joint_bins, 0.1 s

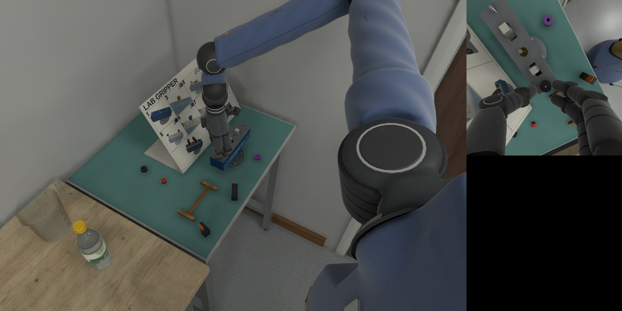R joints 73 107 -101 113 -64 -6 -16, 322 -773 134, -1 0 -100, -34 94 0, 26, tips 0 -25 176, 15 23 178, -15 24 178. Torso joints 916. Base. Camera 313 60 1071, -4 -65 -76, -100 5 0

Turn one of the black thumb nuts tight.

123 127 131 128 129 128 91 43 128 128 128 128 128 128 128 128 128 128 128 128 128
